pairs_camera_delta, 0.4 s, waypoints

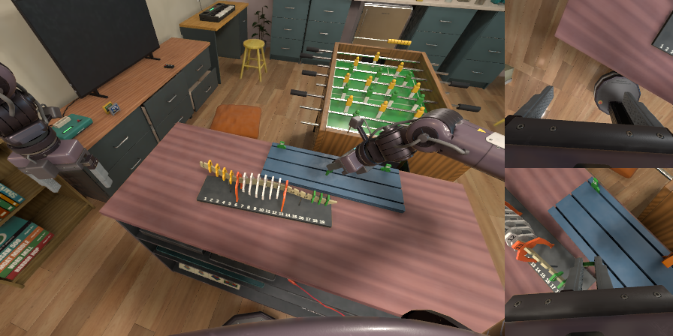R 258 -9 666, -32 22 92, 80 -46 38, 17. L -411 39 504, 0 64 76, 99 -9 7, 110. Base. Head -7 50. Camera 677, 0 -64 -77

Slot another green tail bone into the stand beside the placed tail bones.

R: position x=-52 y=+29 z=-24 rotation rx=+0.0 ry=-17.0 rz=-19.7 grip=-17 | L: position x=+0 y=+0 z=+0 | base forward=+0 left=+0 turn_left=+0.0
